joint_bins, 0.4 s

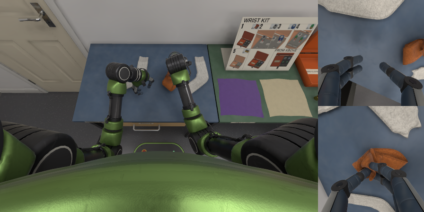R joints -21 8 110 -21 -70 -157, 576 -83 209, 20 -3 -98, -98 6 -20, 0, tips 0 -9 145, 12 4 147, -12 7 146. L joints -11 -2 126 32 -90 142, 450 79 226, 5 -8 -100, 50 -86 9, 35, tips 0 27 145, 12 -25 147, -12 -25 146. Torso joints 596. Base. Head 0 69. Camera 89 0 895, 36 0 -93, 0 -100 0

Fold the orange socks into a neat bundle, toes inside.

95 75 142 58 179 197 0 128 134 123 128 123 124 128 123 124 128 128 128 128 128 128 70 128 128 128 128 128 128 128 128 128 128 128 128 128 128 128
